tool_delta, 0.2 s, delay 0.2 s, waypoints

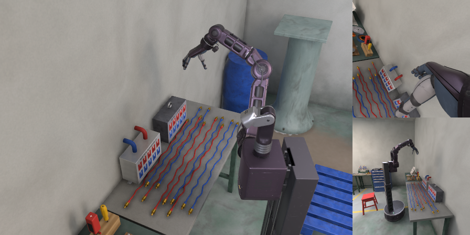R 68 826 1427, 0 100 0, -100 0 5, 81, tips 13 -10 103, 18 89 104, 3 90 105, -11 90 102, -24 88 86. Base. Camera 1508, -2 62 78, 100 3 0

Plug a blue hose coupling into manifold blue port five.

R501502500500500500500 B563567567
